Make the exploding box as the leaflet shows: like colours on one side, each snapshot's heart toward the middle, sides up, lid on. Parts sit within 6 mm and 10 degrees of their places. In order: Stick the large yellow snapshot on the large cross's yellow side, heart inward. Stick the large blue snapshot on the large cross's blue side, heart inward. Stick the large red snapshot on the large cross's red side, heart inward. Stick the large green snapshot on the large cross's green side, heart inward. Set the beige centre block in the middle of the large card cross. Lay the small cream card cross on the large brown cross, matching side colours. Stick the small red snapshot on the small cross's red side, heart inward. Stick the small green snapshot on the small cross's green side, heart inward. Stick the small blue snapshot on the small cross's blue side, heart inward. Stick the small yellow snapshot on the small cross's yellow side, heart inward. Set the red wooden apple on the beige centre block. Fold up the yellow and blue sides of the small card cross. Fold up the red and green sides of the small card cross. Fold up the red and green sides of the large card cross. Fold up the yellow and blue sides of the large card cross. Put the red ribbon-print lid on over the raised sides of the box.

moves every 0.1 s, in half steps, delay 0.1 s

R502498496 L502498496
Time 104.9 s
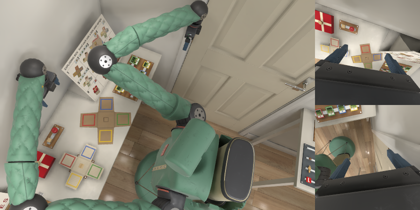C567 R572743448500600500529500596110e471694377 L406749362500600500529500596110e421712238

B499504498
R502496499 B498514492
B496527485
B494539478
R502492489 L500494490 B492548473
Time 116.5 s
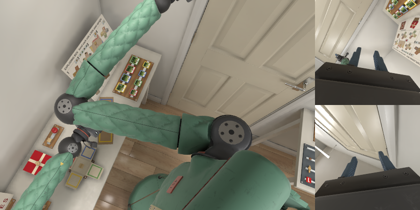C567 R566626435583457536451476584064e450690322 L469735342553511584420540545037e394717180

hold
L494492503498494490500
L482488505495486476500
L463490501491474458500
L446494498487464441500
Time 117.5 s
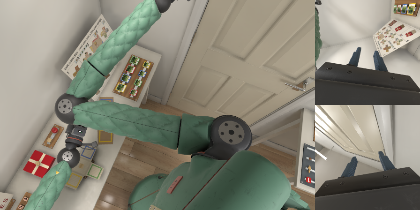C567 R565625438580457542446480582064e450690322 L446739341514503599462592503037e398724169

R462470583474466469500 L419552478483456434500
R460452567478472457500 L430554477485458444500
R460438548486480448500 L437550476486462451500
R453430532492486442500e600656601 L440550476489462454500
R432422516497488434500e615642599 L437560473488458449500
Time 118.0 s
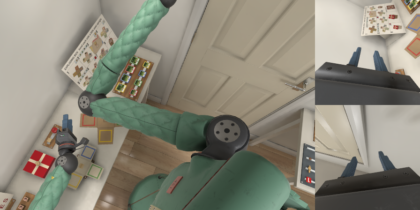C567 R554613455550444566429518568064e462716340 L425753335481520596519597484037e401728162

R408422498501488426500e631632601 L431568467488452444500
R385434487506488425500e651626600 L427576463487448441500
R375454480507488429500e662610597 L430576463488446444500
R367474477508490431500e670592591 L431578465488442444500
R368496476507490435500e664568583 L438574466488442444500
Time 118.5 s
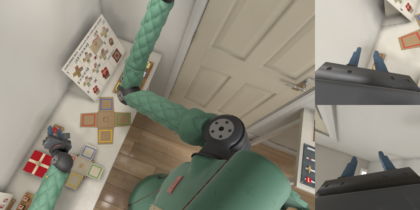C567 R526597455500427569449559563064e498747366 L406773326458548577571570495037e405735160

R369514474507490438500e659548577 L443570470489440445500
R371526473509490439500e654530573 L450566474490438446500
R376538476507490440500e643512568 L459560480489438448500
R381550474506490442500e637498565 L463554484489438448500
R385564475504488443500 L471548489488436449500
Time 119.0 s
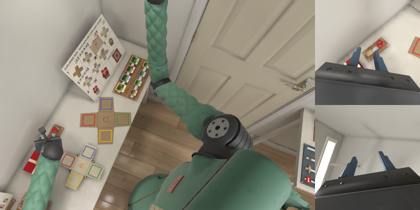C567 R491605450456437564483576563064e539758385 L391792320456579543588528538037e409744169

R392574477506488445500 L480542495486436451500e510528579
R401582479506490445500 L489532503486438451500e512524586
R408590481506490445500 L497526509485438452500e516524590
R418598482505488446500 L507518513485442455500e516522590
R426606485505488446500 L512512514485450461500
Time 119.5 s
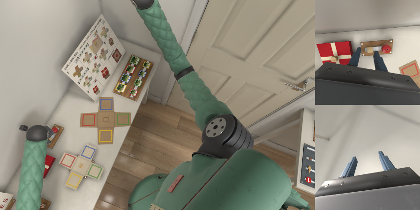C567 R463628447426466558517574565064e571751399 L388803321483598511557501582037e413751187

R437610487503488448500 L509504508487466473500
R445614488502488446500e576428542 L507500504491478483500
R455618490502486446500 L503498500
R465624494502486446500 L503498497499498499500
R476624496500488448500 L500498497
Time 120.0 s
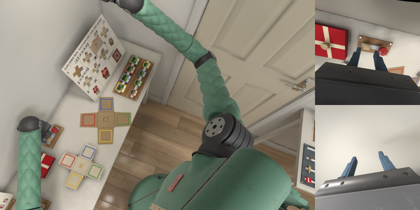C567 R447660446413506549543558569064e594734410 L390804323500600500537500593037e416754199

R484628499499486446500
R494630500499486446500
R504628498498486448500
R514624497498484451500
R520626494496484452500
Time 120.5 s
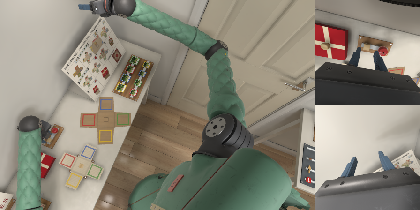C567 R445696447421548538557535575064e604720415 L389804324500600499537501593037e416754199

R527626490493486452500
R531624485493486455500
R535620481493486458500
R536616477494486461500
R538612472492486465500
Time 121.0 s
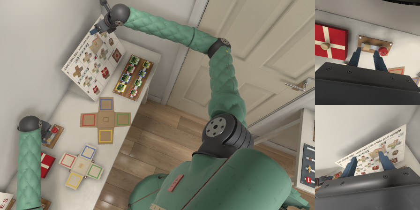C567 R453731444444579524556516581064e606716416 L389804324500600499537501593037e416754199

R539614465491488466500
R539614460492490470500
R534610455494492475500e486528492
R536606451495492476500
R540606447494490475500
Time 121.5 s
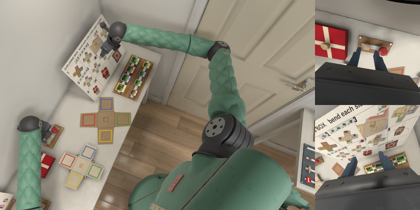C567 R462763434466593513551507586064e607720414 L389804323500600499537501593037e416754199

R543604444494490475500
R544600445495490476500
R551598444494490477500
R553592445494490477500
R553586445494490477500
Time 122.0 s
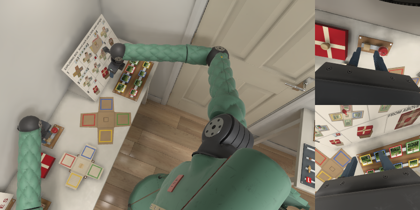C567 R474792419487599504543502590064e608727411 L389804323500600499537501593037e416754199

R546572450494492480500
R533548465497494486500
R521526478498496493500
R511510488
hold
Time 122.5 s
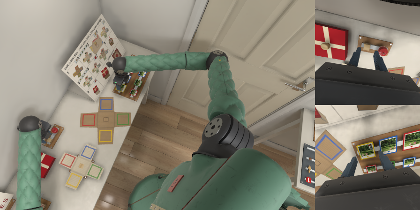C567 R483807409500600500538500593064e608731409 L389804323500600499537501593037e416754199

hold
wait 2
R499496499
R497496497 L498498496
R497496497
R497496497501500499500
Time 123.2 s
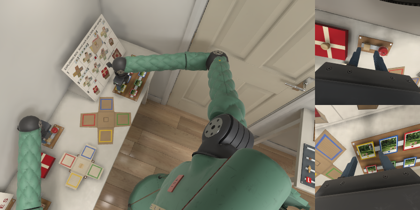C567 R483807409500600500538500593064e608732408 L389804323500600499537501593037e416754199

hold
R500496497500500500500
hold
R500508497500498500500
R498526496500496500500
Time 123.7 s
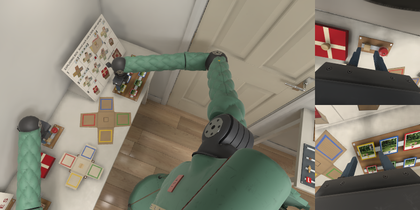C567 R482807409500600500538500593064e608732408 L389804323500600499537501593037e416754199

R498534496
R500530497
R501520499
R501512499
hold
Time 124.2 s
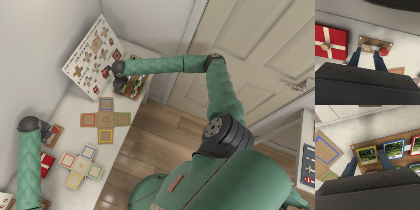C567 R482815409500600500536500593064e606736407 L389804323500600499537501593037e416754199

hold
R503498497500500500489
hold
hold
hold
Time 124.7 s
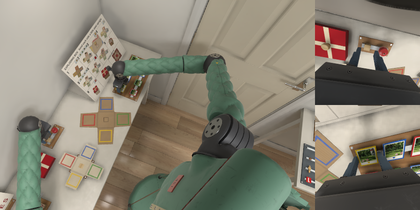C567 R482816409500600500536500593055e606736407 L389804323500600499537501593037e416754199

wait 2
R500472494500490500500
R498448487500478500500
R492442456500454500500
R486452420500432500500
R478468393500422500500
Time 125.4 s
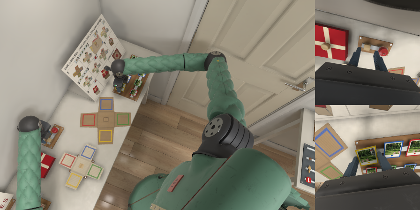C567 R481808405500600500518500598055e606733408 L389804323500600499537501593037e416754199

R475486379500420500500
R475496373500422500500 L500498497
R476496372500424500500
R476498369500424500500
R476496375500426500500e426530485
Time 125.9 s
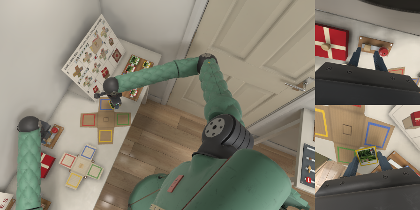C567 R474804373500600500446500584055e595738407 L389805323500600499537501593037e416754199

R475498373499424499500
R476500372499420499500
R479512383499420501500
R482524406499426501500
R489534439500444500500
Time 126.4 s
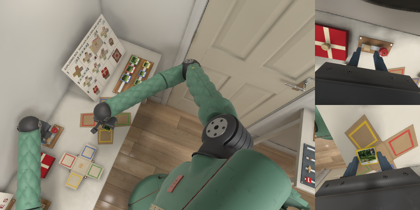C567 R466806340500600500403500526055e575746403 L389805323500600499537501593037e416754199

R495536470500462500500
R501524490500482500500
hold
hold
R501496496500500500500
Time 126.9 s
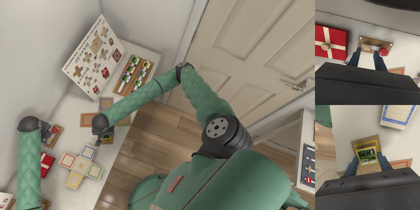C567 R464813332500600500400500495055e569749400 L389804323500600499537501593037e416754199

R500498497
R498508496
R498518496500498500500
R500522497
R500518497
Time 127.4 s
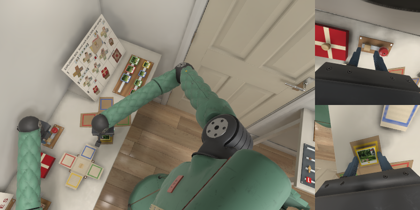C567 R464815332500600500400500494055e569750400 L389804323500600499537501593037e416754199

R501512496
R500506497
R501502499
R501500499500500500507
hold
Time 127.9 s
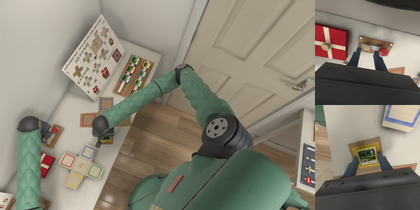C567 R464819331500600500400500494055e569751399 L389804323500600499537501593037e416754199

hold
hold
R500496497
R500490497
R500484497
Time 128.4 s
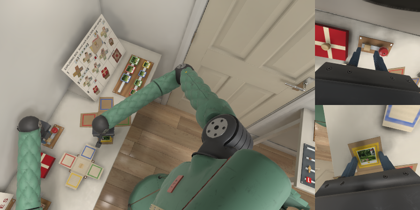C567 R464819331500600500400500494062e569751399 L389804323500600499537501593037e416754199

R501486499
R501490499500500500474
hold
R500500497
R501506496
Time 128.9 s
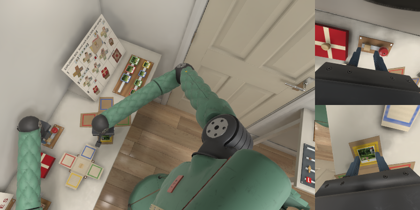C567 R464817332500600500400500494037e569750400 L389804323500600499537501593037e416754199

R501508496
R501510499
R501510499
hold
hold
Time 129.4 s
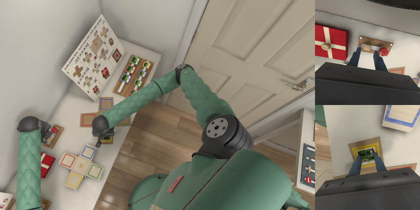C567 R464819331500600500400500494036e569751399 L389804323500600499537501593037e416754199

R501482499500506500500
R503458506500518500500
R509442537500542500500
R518444570500564500500
R528462601500574500500
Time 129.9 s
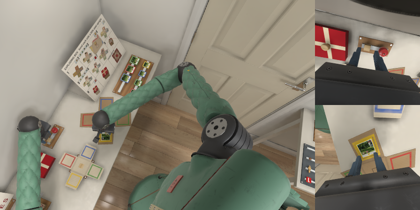C567 R466809340500600500403500524036e576747402 L389805323500600499537501593037e416754200

R531482615500574500528
R529494622501572499500
R529498620501568499500
R528498618500566500500
R529496620500568500500
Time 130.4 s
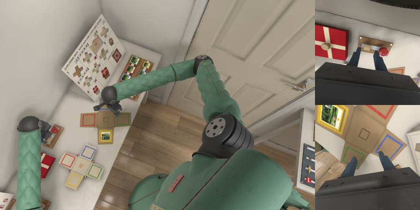C567 R474807369500600499434501575064e592740407 L389804323500600499537501593037e416754199

R531498621501568499500
R532498622503568500500
R531496621501570501500
R529496622500570500500
R528496615500566500500
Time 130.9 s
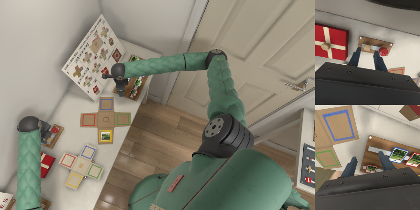C567 R483807403500600499494501600064e607730409 L389804323500600499537501593037e416754199

R528496610503562500500
R520496583503546500500
R515496553500530500500e494496503
R509496525500516500500
hold
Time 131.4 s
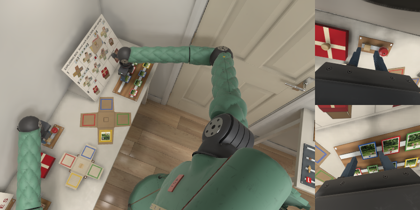C567 R489807427500600499539501592064e612724411 L389804323500600499537501593037e416754199

hold
hold
hold
R497514497500496500500
R497530497503494500500
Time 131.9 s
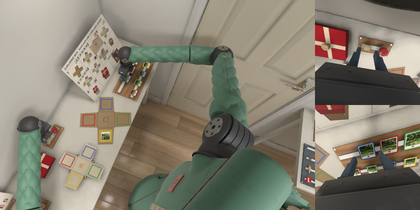C567 R489807426500600499538501592064e612725411 L389804323500600499537501593037e416754199

R498534496503496500500
R500528497500498500500
R501518499
R501510499
hold
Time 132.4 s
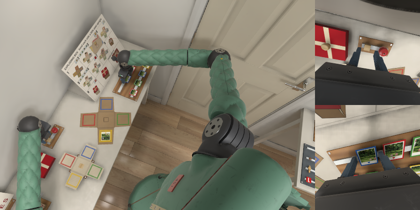C567 R488816426500600500535500593064e610729409 L389804323500600499537501593037e416754199

R501498496
R501498496500500500488
hold
hold
hold
hold
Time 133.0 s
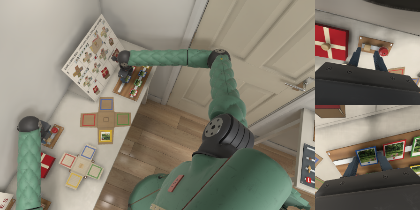C567 R488816426500600500536500593055e610729409 L389804323500600499537501593037e416754199

hold
R500474494500506500500
R495452487500518500500
R478442459500540500500
R459450424500558500500
R446470401500564500500
